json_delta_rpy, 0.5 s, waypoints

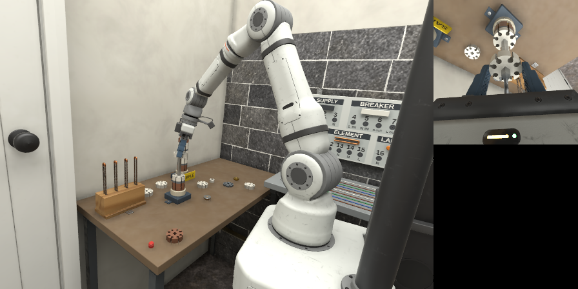R 552 -148 202, 19 14 -97, -57 82 1, 51. Base. Camera 42 585 450, 42 -88 -23, -89 -45 9

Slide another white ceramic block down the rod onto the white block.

{"arm": {"position": {"x": -1.9, "y": 0.0, "z": -23.0}, "rotation": {"roll": 12.7, "pitch": -17.4, "yaw": -2.2}, "grip": 0.42}, "base": {"forward": 0.1, "left": 0.0, "turn_left": 0.0}}
